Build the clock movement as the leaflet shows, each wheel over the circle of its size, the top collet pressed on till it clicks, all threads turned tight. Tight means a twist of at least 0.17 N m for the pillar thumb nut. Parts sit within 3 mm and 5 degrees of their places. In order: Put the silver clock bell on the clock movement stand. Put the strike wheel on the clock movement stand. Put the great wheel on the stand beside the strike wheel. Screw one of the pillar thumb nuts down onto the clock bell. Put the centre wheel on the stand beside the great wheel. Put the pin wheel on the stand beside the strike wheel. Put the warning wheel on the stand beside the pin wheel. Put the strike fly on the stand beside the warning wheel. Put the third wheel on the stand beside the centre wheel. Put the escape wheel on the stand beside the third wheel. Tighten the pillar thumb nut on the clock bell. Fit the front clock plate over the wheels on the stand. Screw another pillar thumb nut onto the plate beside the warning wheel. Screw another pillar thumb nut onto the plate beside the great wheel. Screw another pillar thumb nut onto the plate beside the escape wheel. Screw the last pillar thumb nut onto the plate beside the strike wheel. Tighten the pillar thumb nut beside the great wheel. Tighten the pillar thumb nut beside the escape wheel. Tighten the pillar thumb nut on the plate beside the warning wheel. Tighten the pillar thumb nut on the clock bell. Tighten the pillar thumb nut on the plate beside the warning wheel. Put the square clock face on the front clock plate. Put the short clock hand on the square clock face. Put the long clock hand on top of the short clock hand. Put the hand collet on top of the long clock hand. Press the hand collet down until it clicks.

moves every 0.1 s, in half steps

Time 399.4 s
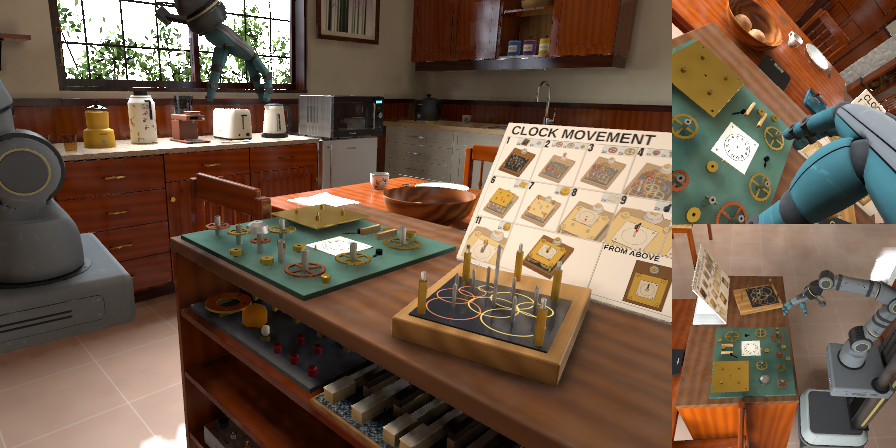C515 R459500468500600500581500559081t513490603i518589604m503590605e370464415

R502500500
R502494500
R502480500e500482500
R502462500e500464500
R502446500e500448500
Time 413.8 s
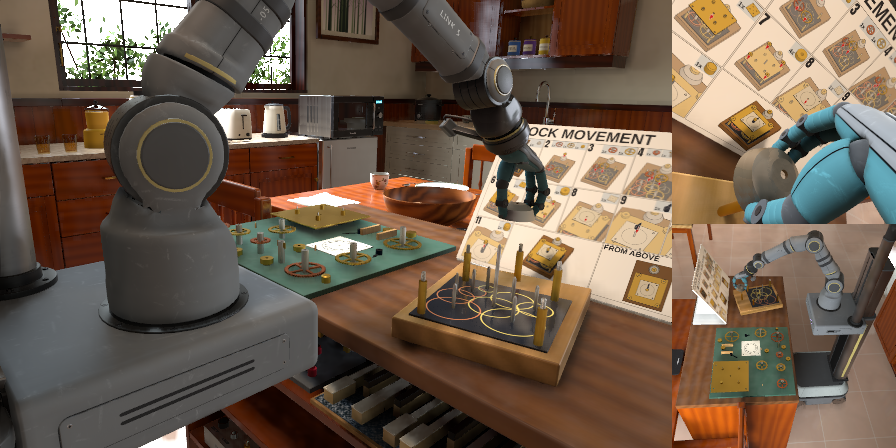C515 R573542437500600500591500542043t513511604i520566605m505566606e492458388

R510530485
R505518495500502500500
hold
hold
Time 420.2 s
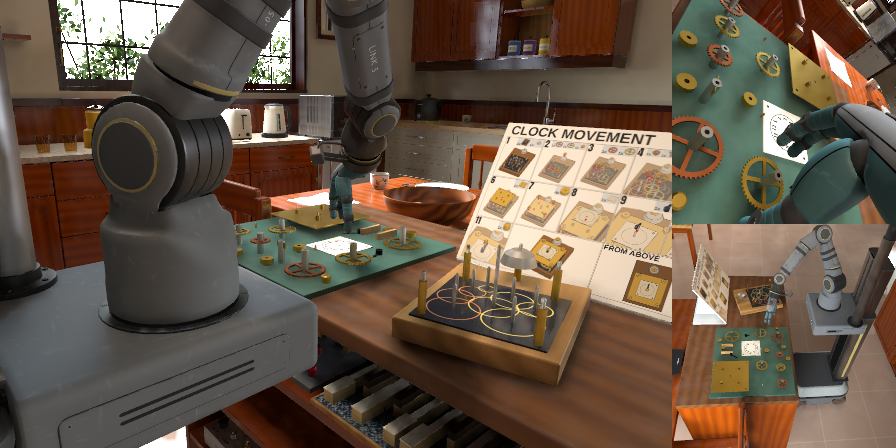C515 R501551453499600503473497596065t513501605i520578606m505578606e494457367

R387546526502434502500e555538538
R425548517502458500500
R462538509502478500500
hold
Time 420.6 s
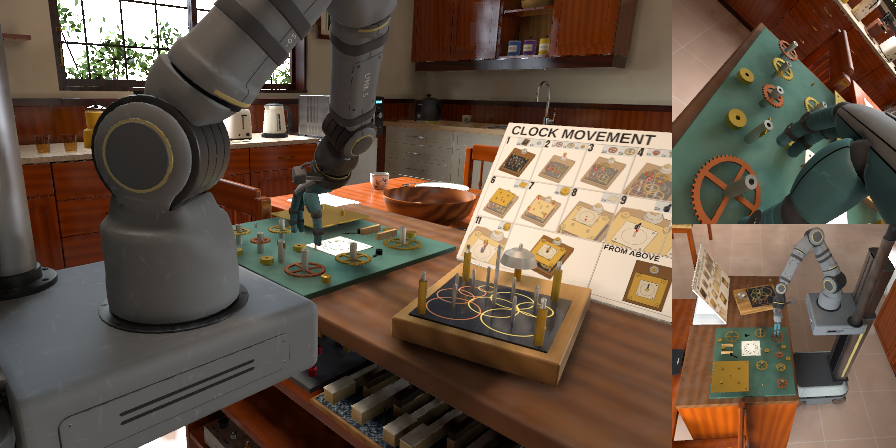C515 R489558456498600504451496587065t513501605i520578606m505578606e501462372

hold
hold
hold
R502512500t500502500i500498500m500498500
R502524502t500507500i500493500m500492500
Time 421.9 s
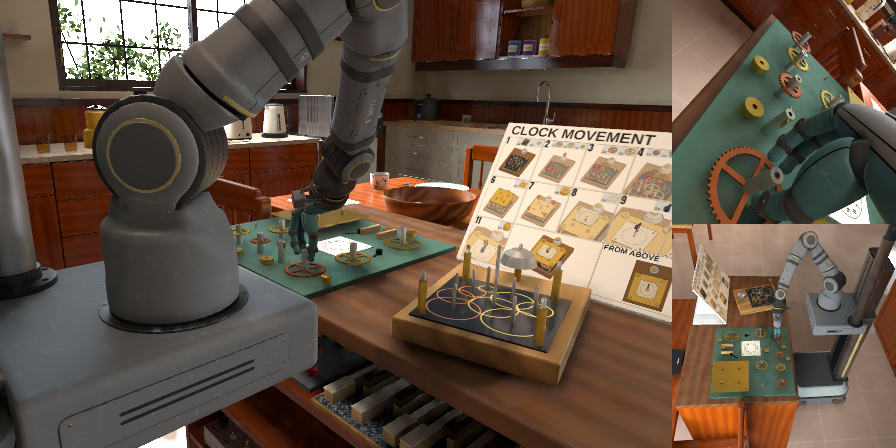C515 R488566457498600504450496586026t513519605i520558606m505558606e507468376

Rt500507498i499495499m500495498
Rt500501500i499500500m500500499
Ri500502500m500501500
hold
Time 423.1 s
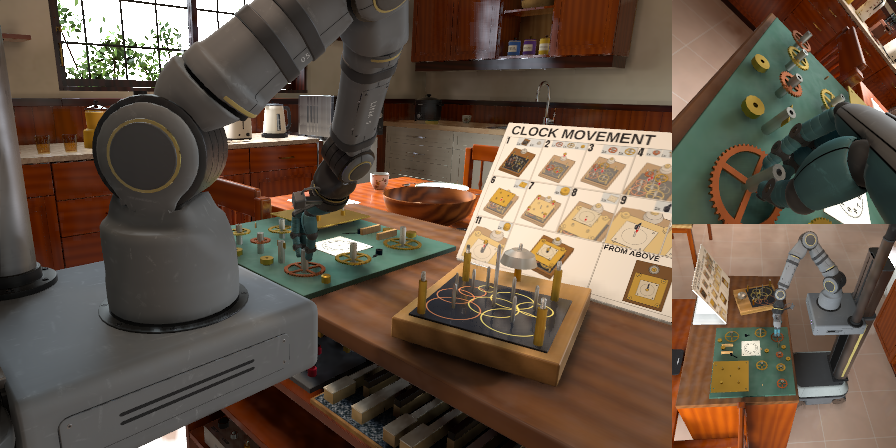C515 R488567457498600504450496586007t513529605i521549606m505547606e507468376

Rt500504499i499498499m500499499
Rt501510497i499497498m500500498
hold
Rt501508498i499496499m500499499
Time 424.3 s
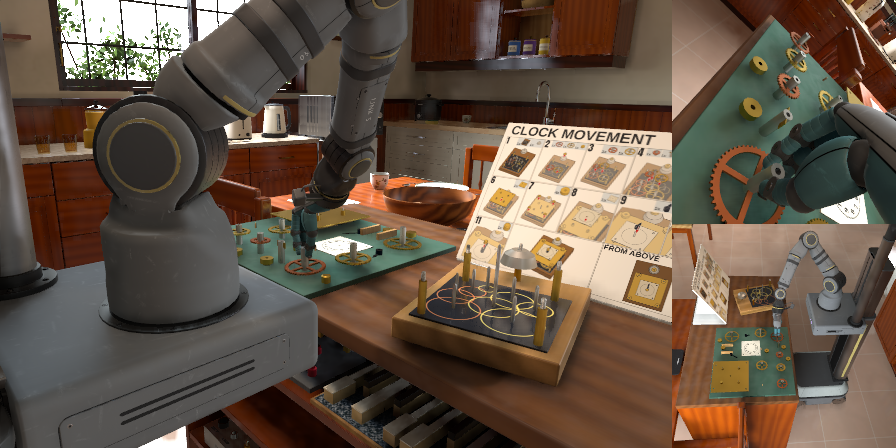C515 R488564457498600504450496587005t512530605i520549606m505546605e506467375

R571430496500518502500
R614440492500528500500t502507497
R643454486500536500500t502508497i499494498m500497499
R657466474500542500500t502509497
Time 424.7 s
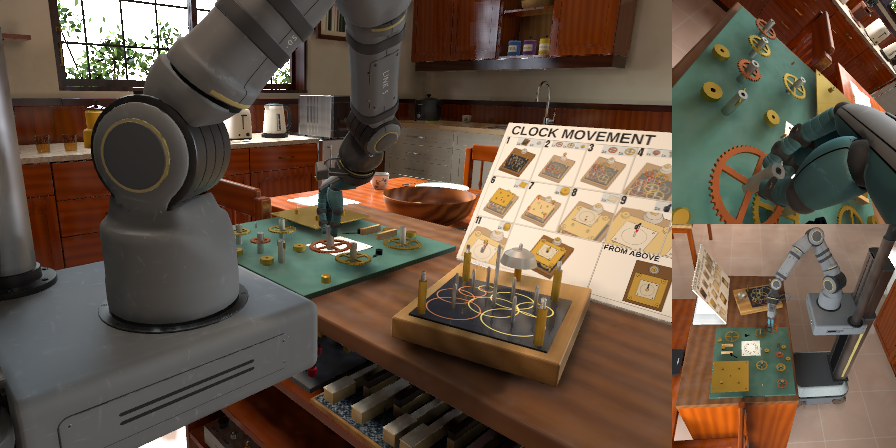C515 R503555456498600504461496592005t513530604i521549606m505546605e502463370

R663470463500546500500
R656470444500550500500i498493498
R645470422500552500500
R620470394500552500500
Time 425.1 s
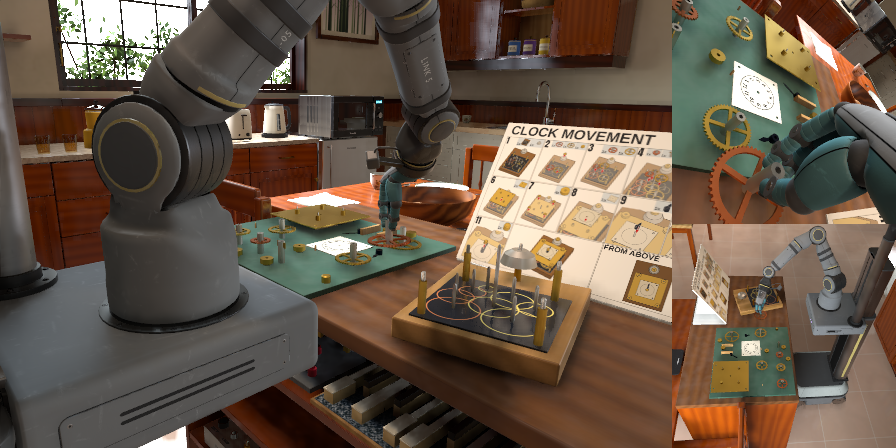C515 R527550448499600504487495599004t513531604i521549606m505545605e501462364

R595470372500552498500
R566470354498548498500
R541474342498544500500
R525480342498540500500
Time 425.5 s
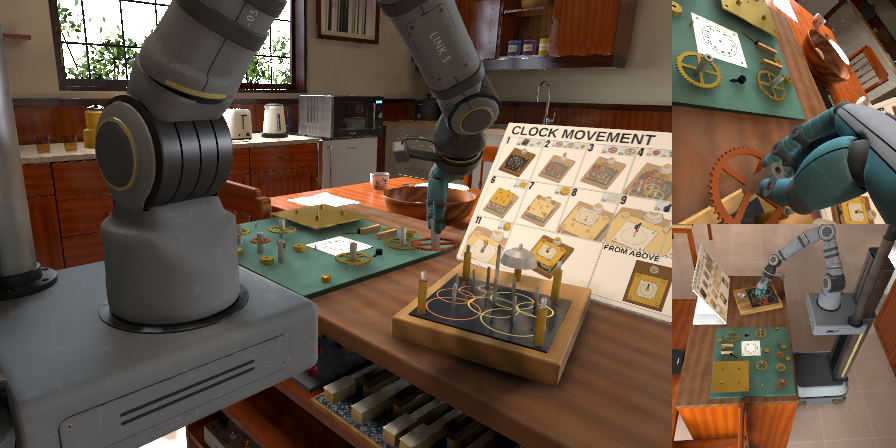C515 R540545427501600505514495599004t513531604i520549606m505545605e491457354

R515492351500538500500
R510514390500528500500
R505532434
R504534470
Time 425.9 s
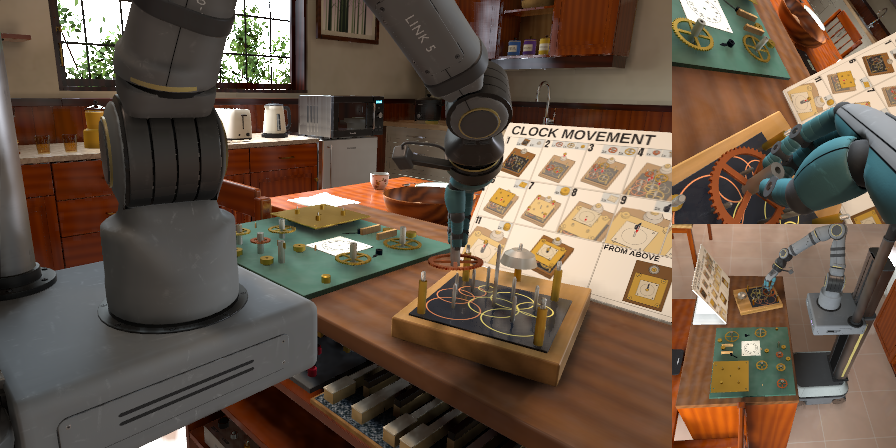C515 R542546407502600505530495595004t513531604i520549606m505545605e482456346

R503522490
hold
hold
Rm500499500
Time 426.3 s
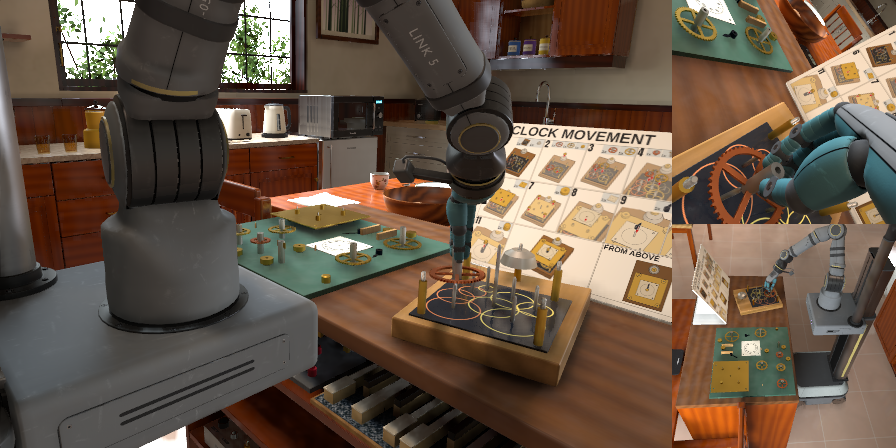C515 R542549406502600504531495595004t513531604i520549606m505545605e483457345

hold
R502502500502502502500
R502506498507502507500
R502510498511500510500
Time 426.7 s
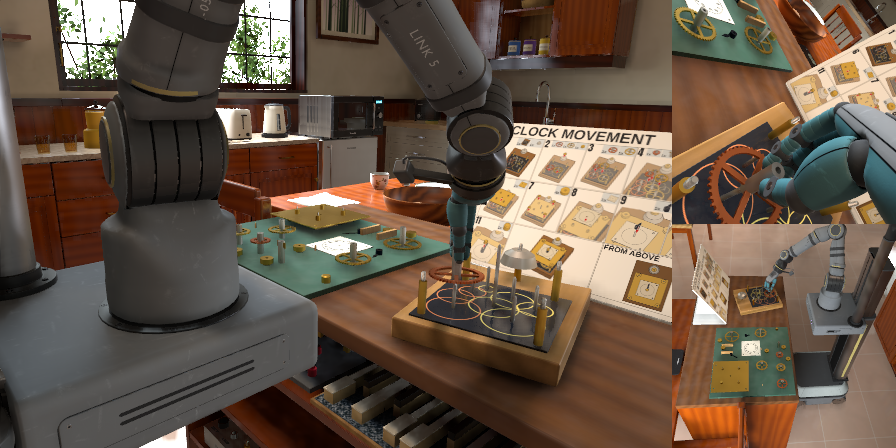C515 R542549406501600505531495595004t513531604i520549606m505545605e484457344

R503514496511500510500
R502514498
R502514500
R500516500
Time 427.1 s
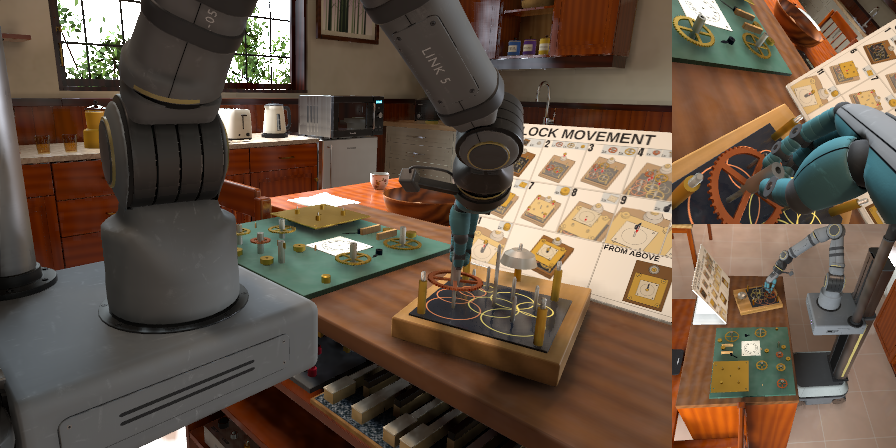C515 R543551406496599510532492594004t513531604i520549606m505545605e487460341

R500516500
R500516500
R500514502
R500514502
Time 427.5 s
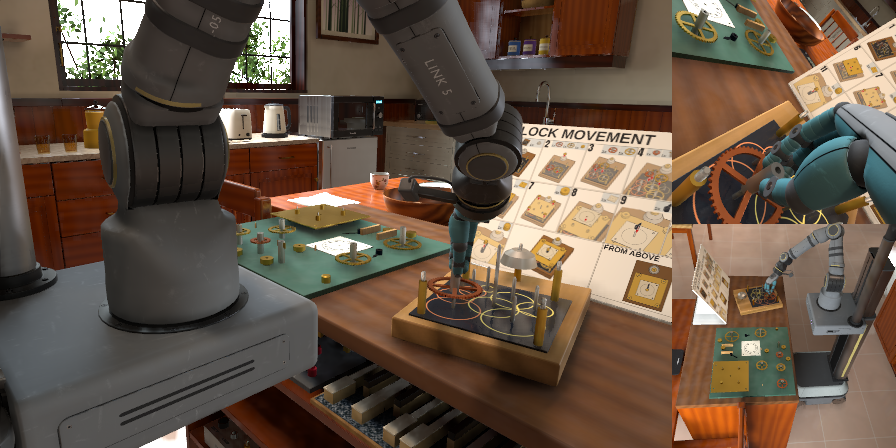C515 R542554406496599510532492594004t513531604i520549606m505545605e488462340

R500514500
R500514500
R502514500
R502516500
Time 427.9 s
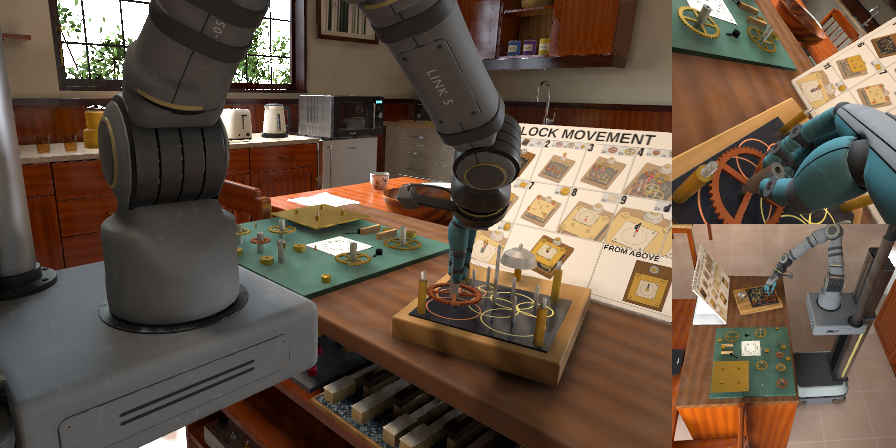C515 R542556406496599510532492594004t513531604i520549606m505545605e490463340

R502516500
R500516500
R500514500
R500514500
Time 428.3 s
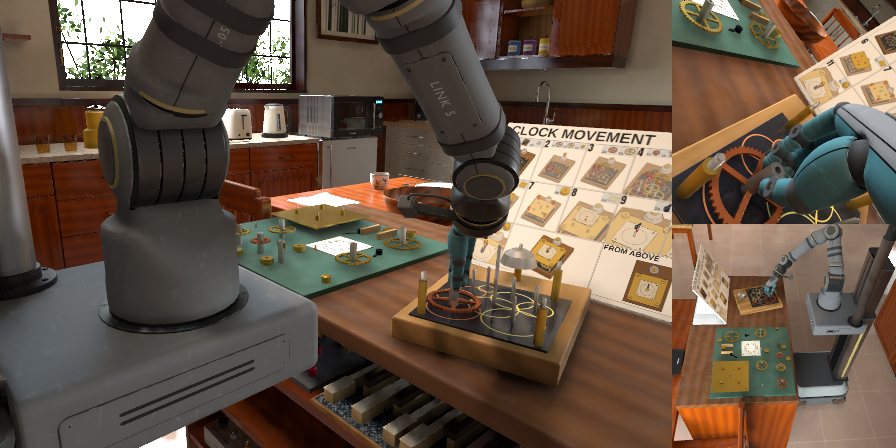C515 R542559406496599510532492594004t513531604i520549606m505545605e491464339

hold
R502506502
hold
hold
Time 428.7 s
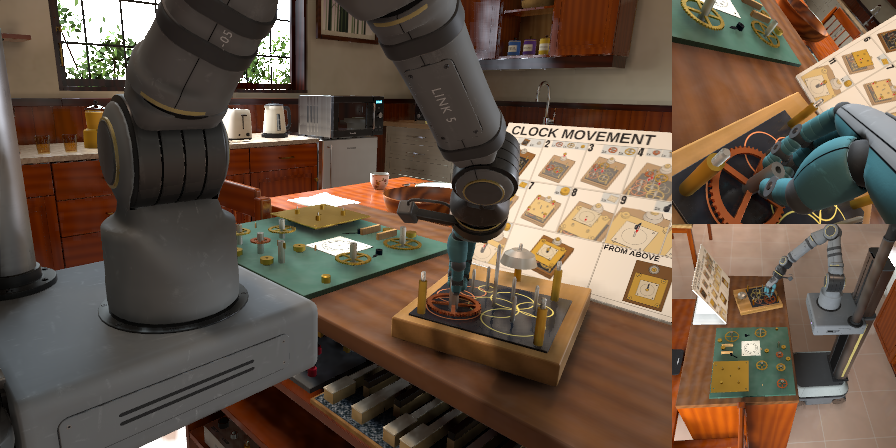C515 R543560406496599510532492594004t513531604i520549606m505545605e492465339

hold
Rt502506499i499494498
Rt501502499i500498499m500499500
Rt500499500i500501500m500501500
Rm500502500
Rt500498500i499502500m500503500
Rt500498500i499502500m500503500
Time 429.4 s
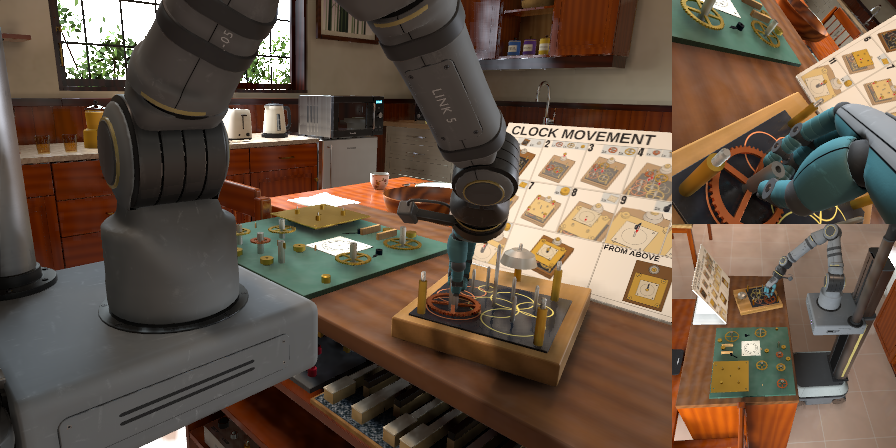C515 R543560406496599510532492594008t513529605i520552606m505547605e492465339

R500500500t500495500i500505500m500506500
Rt500497500i500503499
Ri500501499m500504500
Rm500502500
R502498500i500499500
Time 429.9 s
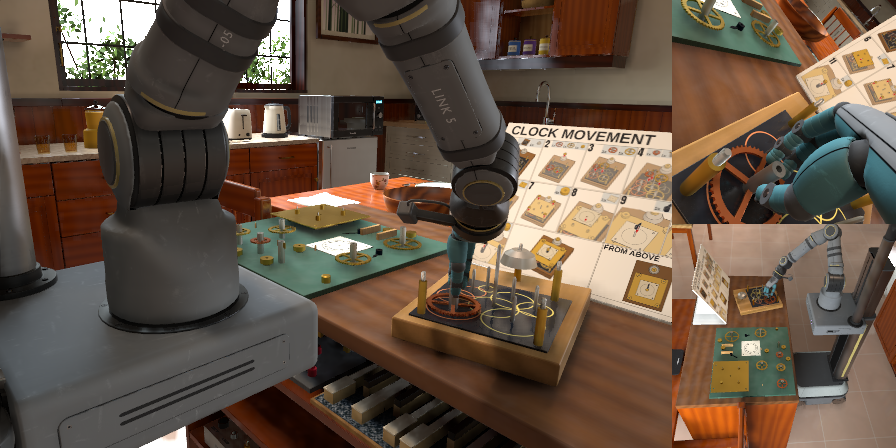C515 R542560406496599510532492594015t513526605i520554605m505553605e492465339

R502482500
R502460502e475474517
R501424504e453454530
R500396514
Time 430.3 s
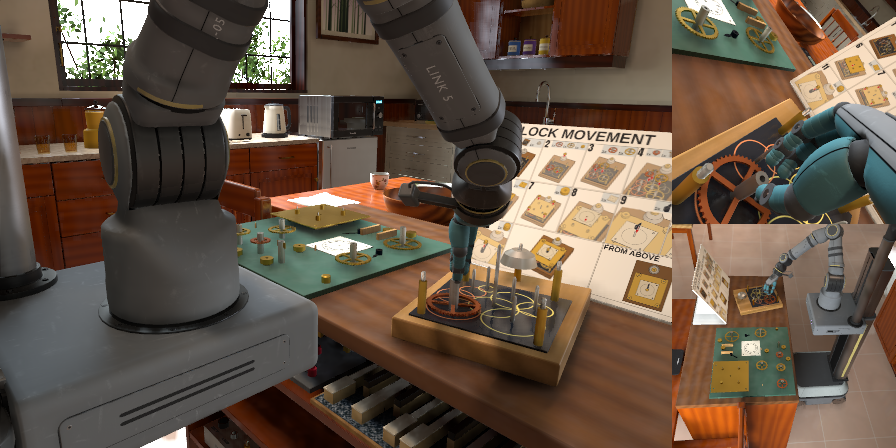C515 R543553406497599510532492594015t513525605i520554605m505553605e489462341

R497398550500502500500
R493420592498506500500
R491460630498508500500
R490492652496510497500
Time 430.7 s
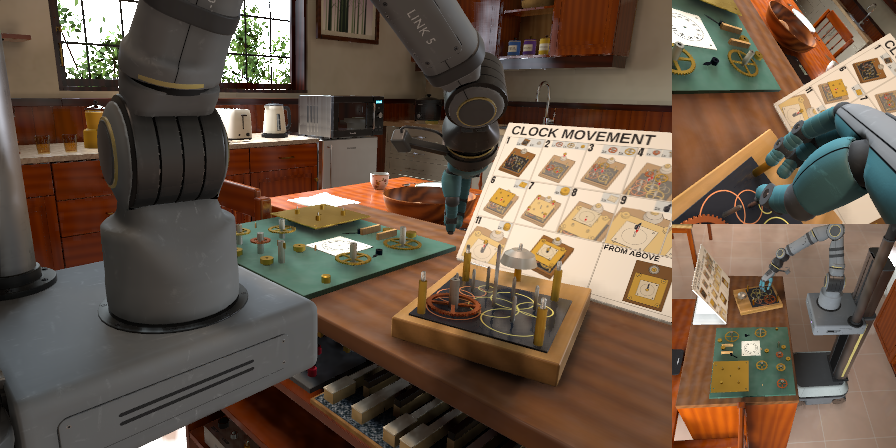C515 R542541420497600509535493594015t513525605i520553605m505553605e483454350

R489514662498510498500
R490526664498512498500
R490528664498512498500
R490530666496512497500
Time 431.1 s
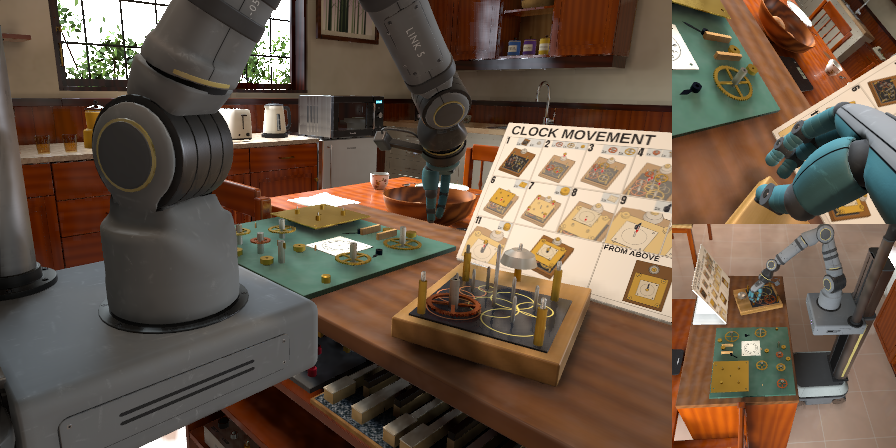C515 R540545445498600507540494591015t513525605i520553605m505553605e491455366

R490530666497510495500
R488530666497510495500
R490530664497512495500
R490530664497512495500
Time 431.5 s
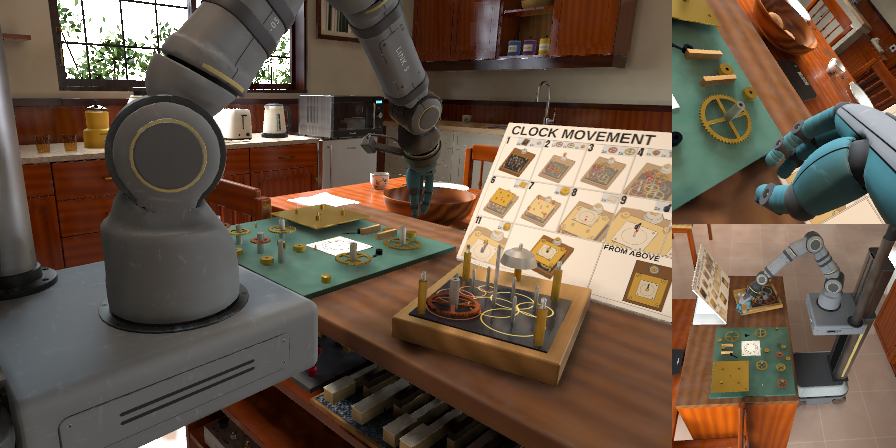C515 R539549468499600506545495589015t513525605i520553605m505553605e493459388

R491530660497512495500
R490530650497510495500
R491536616
R495540576499504496500
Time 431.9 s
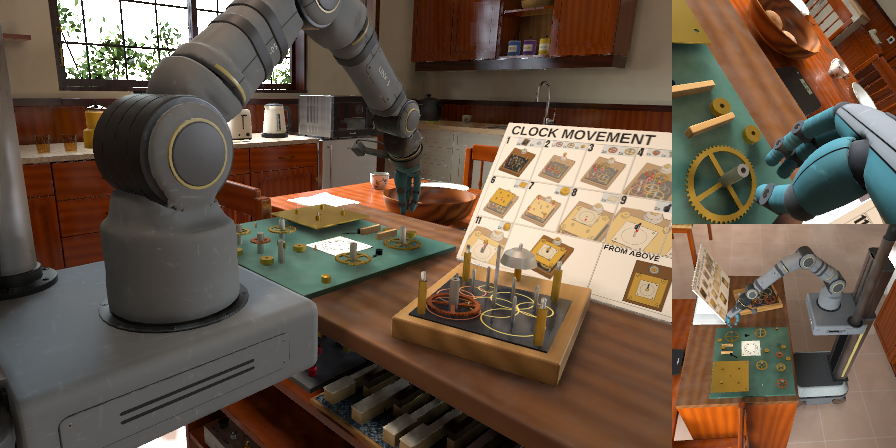C515 R537554494500600504550497587015t513525605i520553605m505553605e489469409

R499534536
R502522512
R502510502
hold
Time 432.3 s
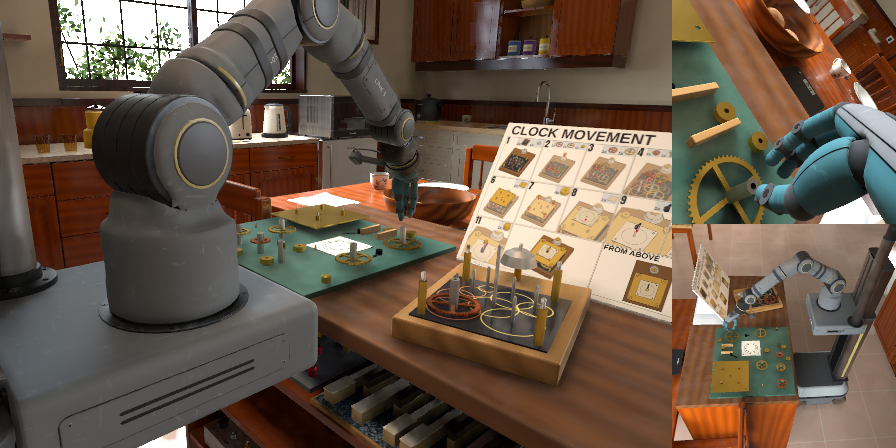C515 R537558497502600504550496586015t513525605i520553605m505553605e488473414

hold
hold
hold
R502512498t500498500i500502500m500502500
R502524498t500497500i500503500m500504500
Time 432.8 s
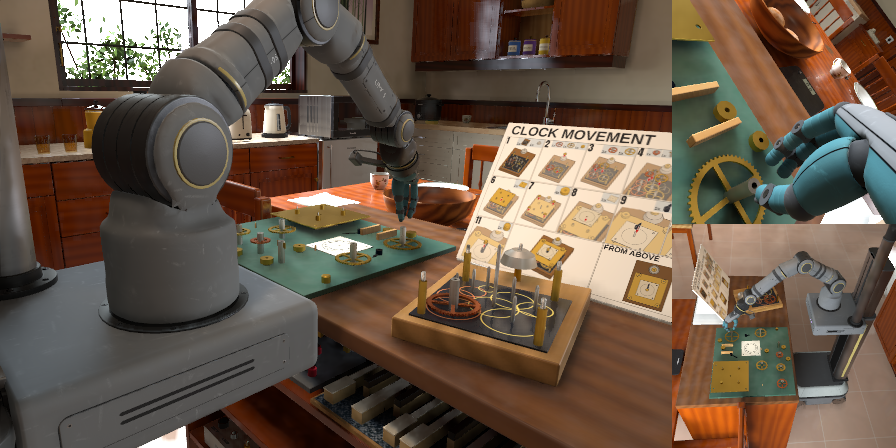C515 R537559497502600504550496586017t513525605i520554605m505554605e488473414

R502534498t500497500
R502536500
R502534500
R502530500
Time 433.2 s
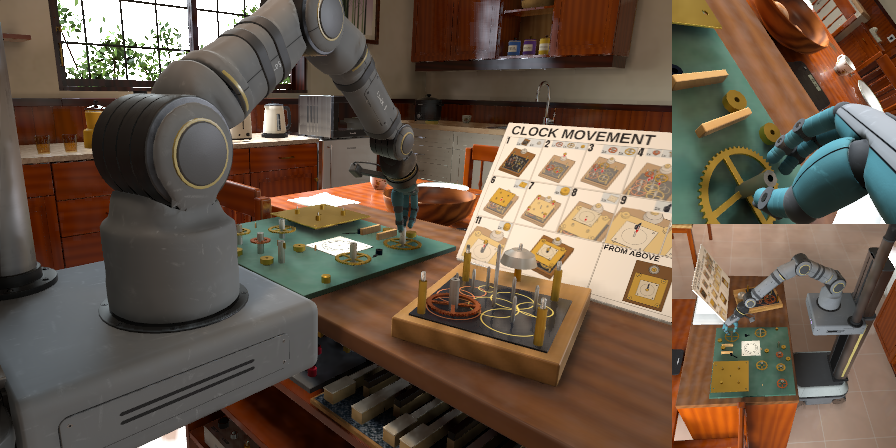C515 R537564497502600504550496586022t512522605i520556605m505557605e490476416

hold
R500510498
hold
hold
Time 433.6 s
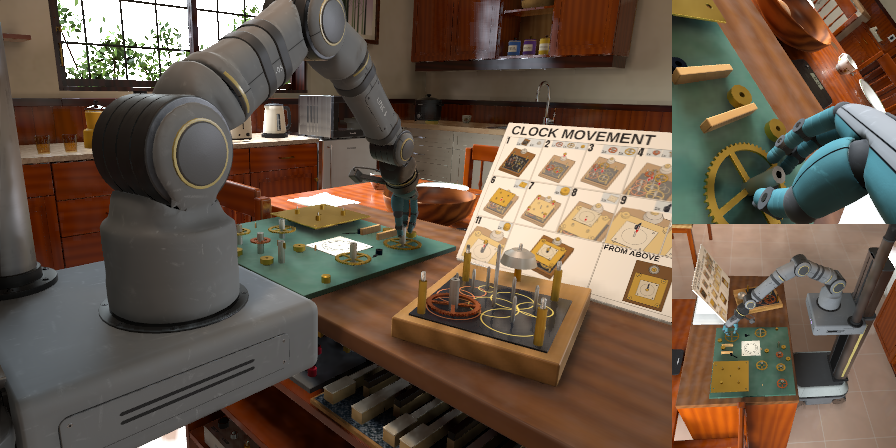C515 R537567497502600504550496586022t512522605i520556605m505557605e490477416

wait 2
Rt500506500i500495500m500495500
hold
Rt500506500i500494500m500495500
Rt500505500i500494500m500495500
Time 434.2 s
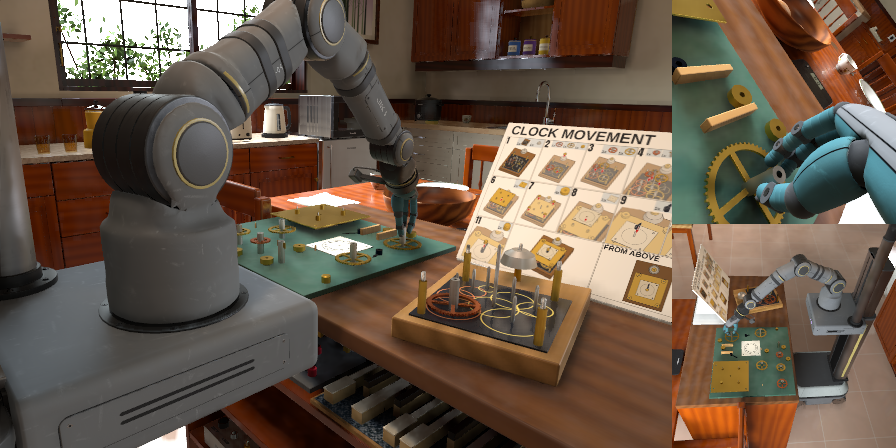C515 R537567497502600504550496586012t513527605i520552606m505552605e490477416

Rt500505500i500494500m500495500
Rt500505500i500494500m500495500
Rt500500499i500499500m500495500
Rt500503499i499497499m500499500
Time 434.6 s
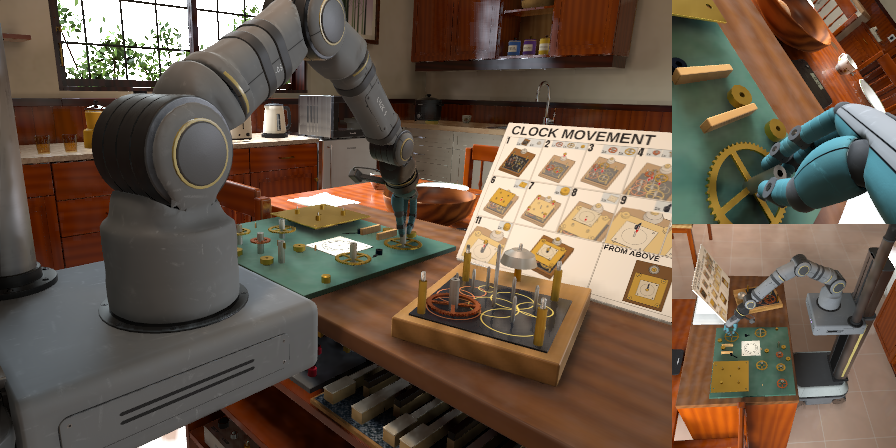C515 R537566497502600504550496586006t512529605i521548606m505548606e490477416

Rt501508497i499496498m500498498
Rt501512497i499494498m500498498
Rt501510497i499496498
hold
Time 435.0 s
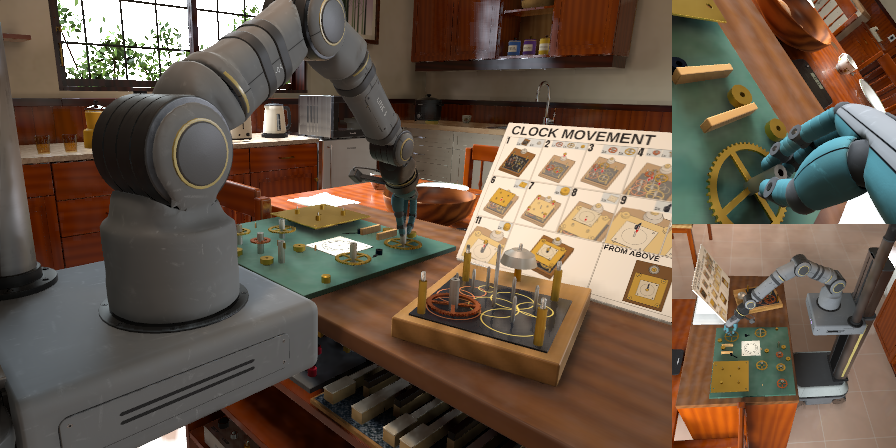C515 R537567497502600504550496586005t512531605i521547606m506548605e490477416

Ri498495499m499496499
hold
Ri499494498m500496498
Rm500496498
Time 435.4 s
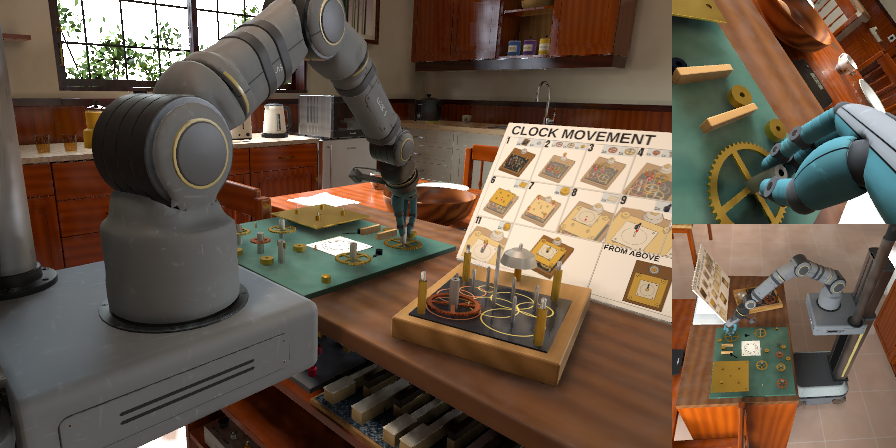C515 R537567497502600504550496586005t512531604i520548606m505548605e490477416

R502496498
R502478498t502509497
R503454494500502500500
R509428467500506500500
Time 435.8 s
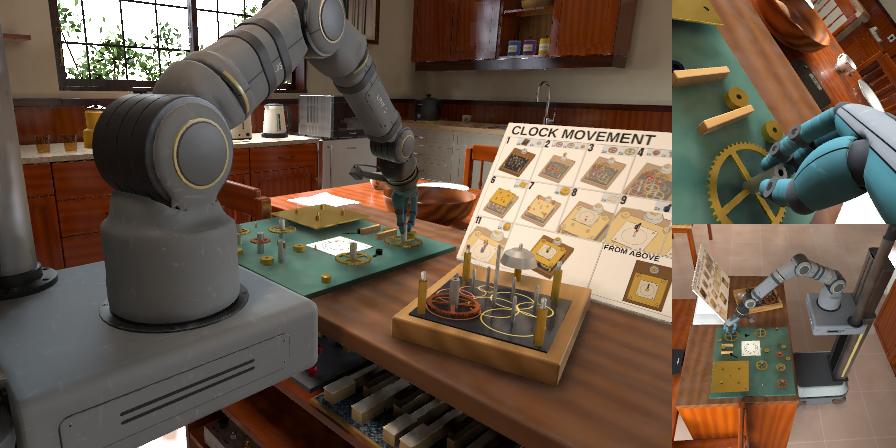C515 R537564497502600504550496586004t512531604i521547606m505548605e490476416

R516412434500512500500t502510497
R524408392500520500500i498494498m500496498
R530412365500524500500
R534420349500528500500
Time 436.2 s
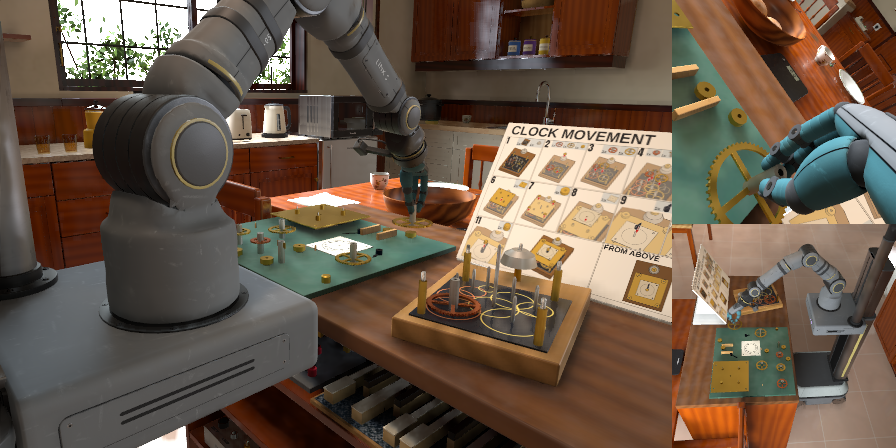C515 R540552486502600504556495583004t513531604i521547606m505548605e486464406

R535424341500528500500t501510497
R535426339498528502500
R535428339498528502500
R535428339498530502500
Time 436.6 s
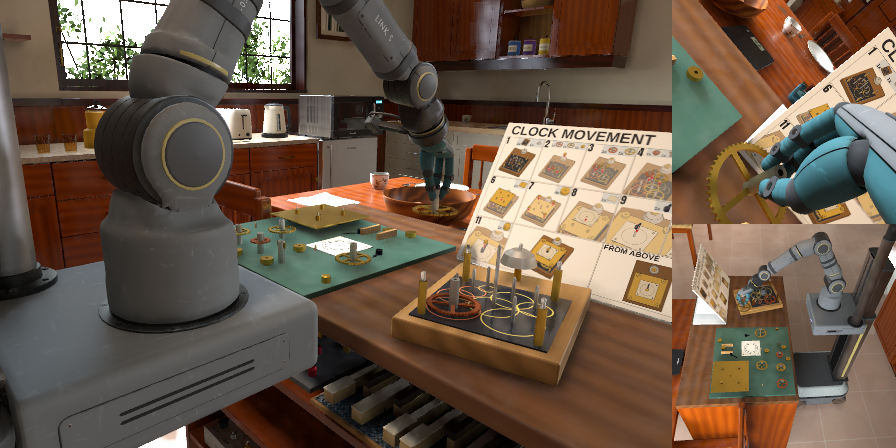C515 R546539459503600503569495572004t512531605i521547606m505548605e479453390

R535428339500530502500
R535426339500530500500
R535426339500528500500
R535426341498528500500
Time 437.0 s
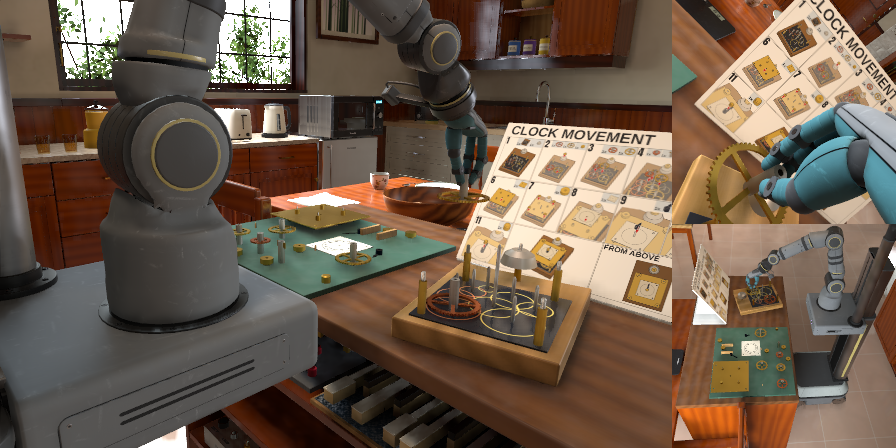C515 R551527434504600503580495560004t512531605i521547606m505548605e470448378

R537428342498528502500
R537434340498528502500
R537448342500528502500
R529494369500524500500
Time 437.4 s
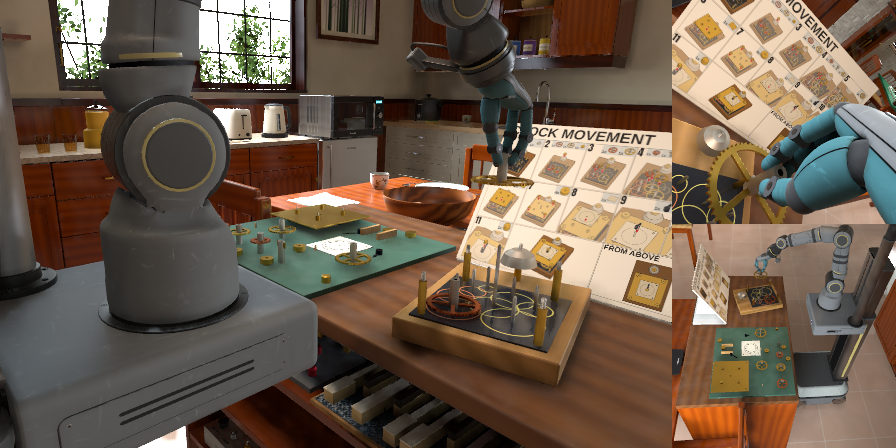C515 R557517409504600502588496547004t512531605i521547606m505548605e463447370

R522544404500518500500
R512580445
R508590473
R503590490
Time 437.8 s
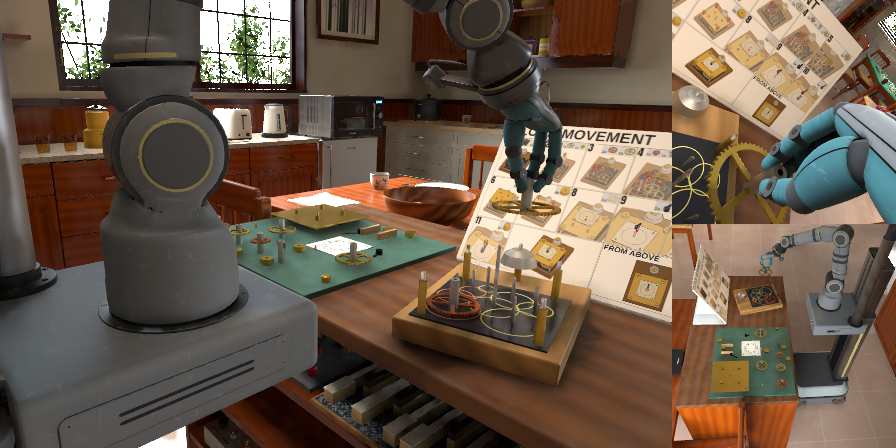C515 R559525397504600503591496541004t512531605i521547606m505548605e465447370

R503590496
R502590500
R502588500
R502580500
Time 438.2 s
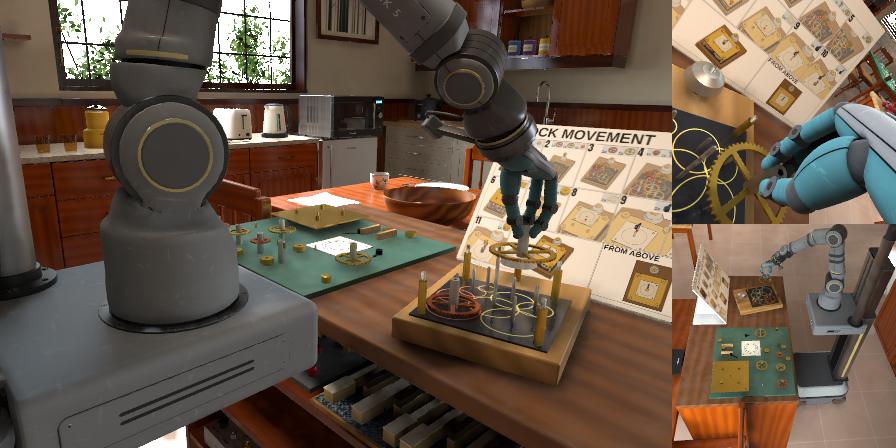C515 R559538397504600502591496541004t512531605i521547606m505548605e472448374

R500570498
R500548498
hold
hold
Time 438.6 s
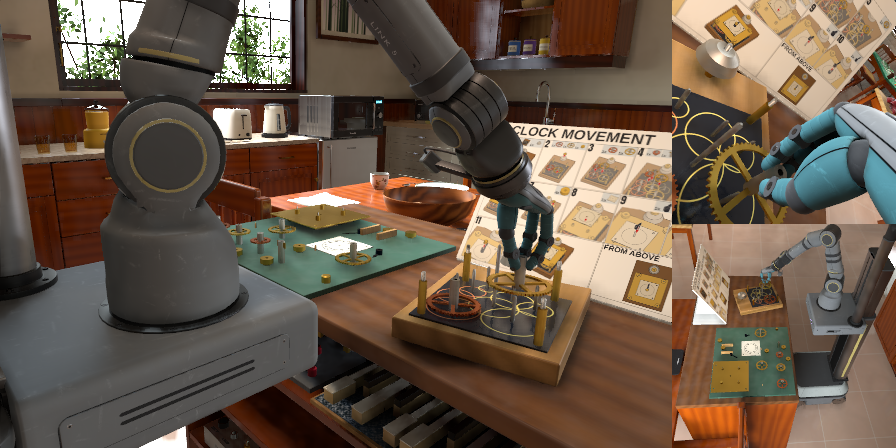C515 R559548396504600502591496540004t512531605i521547606m505548605e478450376

hold
hold
hold
R500502500
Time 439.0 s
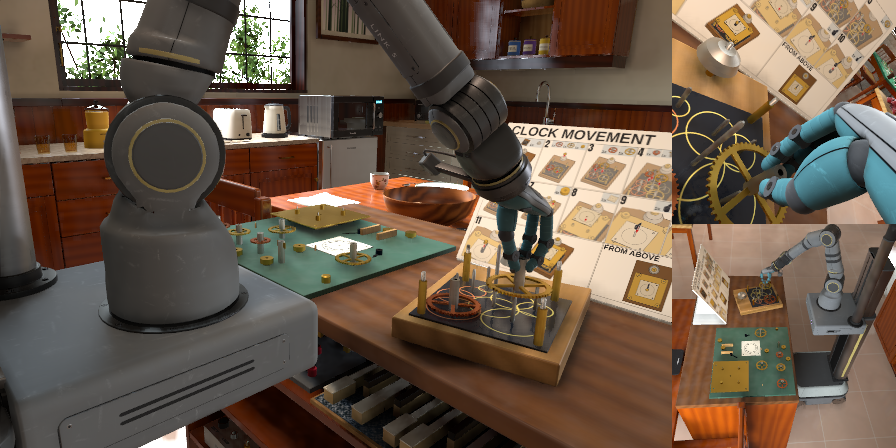C515 R559549396504600502591496540004t512531605i521547606m505548605e478450376

R498506500502500500500
R496510497
R496512497504500499500
R496514497
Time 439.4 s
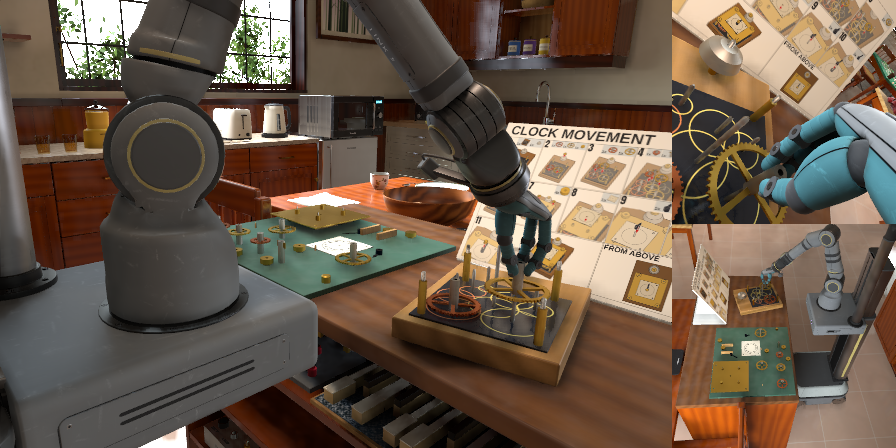C515 R559551396504600503591495540004t512531605i521547606m505548605e479450376

R498514500
R500514500
R502516500
R502516500
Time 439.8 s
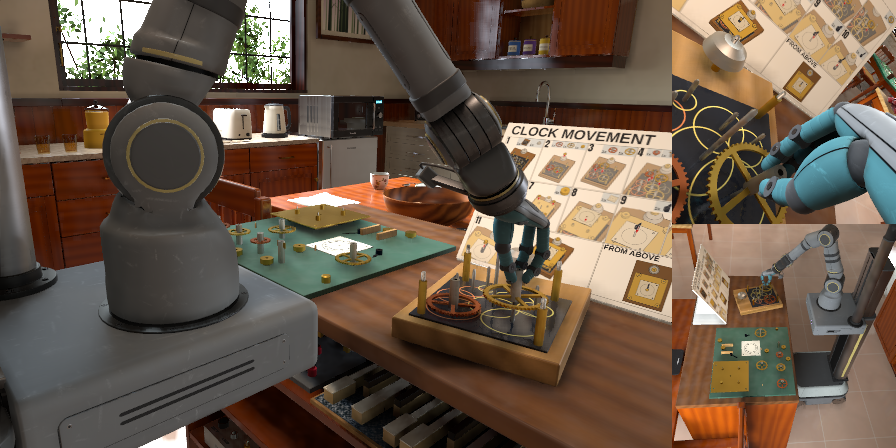C515 R558553396504600504591495540004t512531605i521547606m505548605e480450376

R502516500
R500514500
R500514500
R500514500
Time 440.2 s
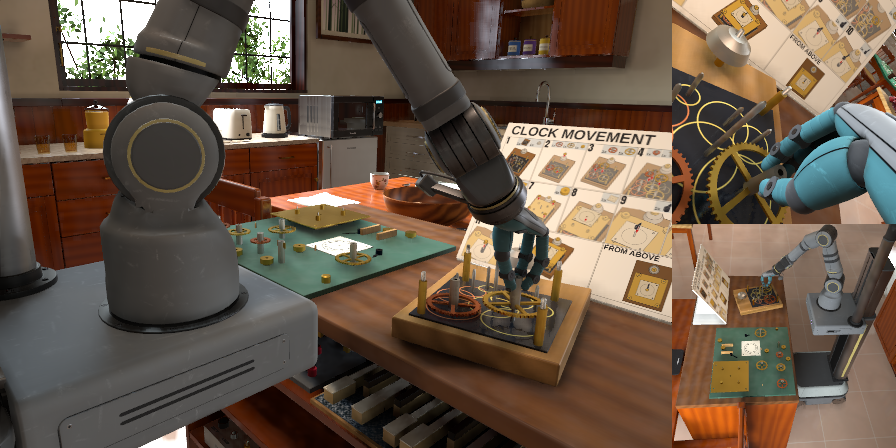C515 R558555396504600504591495540004t512531605i521547606m505548605e482451377

R500514500
R500516500
R500516500
R502516500
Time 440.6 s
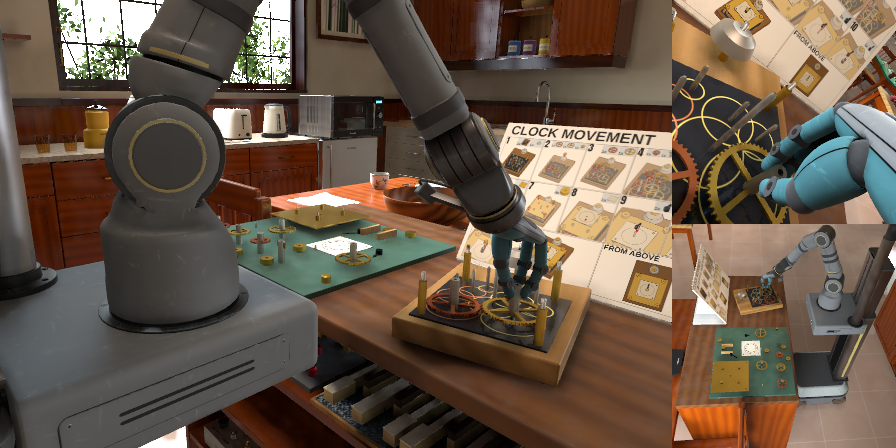C515 R558558396504600504591495540004t512531605i521547606m505548605e484452378

R502514500
R502514500
R500512500
hold
